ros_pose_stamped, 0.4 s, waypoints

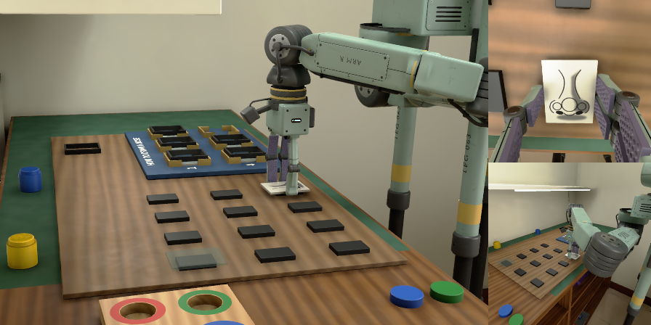R 478 106 833, 0 1 -100, 3 -100 -1, 55. Base. Camera 899 1250 1209, -28 -92 -27, -96 28 2
pose: {position: {x: 0.4785, y: 0.1063, z: 0.8331}, orientation: {x: -1.000, y: -0.015, z: 0.001, w: 0.003}}
gripper: {position: 0.0552}
base: {forward: 0.0000, left: 0.0000, turn_left: 0.000}

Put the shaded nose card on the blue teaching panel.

pose: {position: {x: 0.4798, y: 0.0741, z: 0.8717}, orientation: {x: -1.000, y: -0.011, z: -0.002, w: -0.003}}
gripper: {position: 0.0495}
base: {forward: -0.0001, left: 0.0000, turn_left: 0.000}
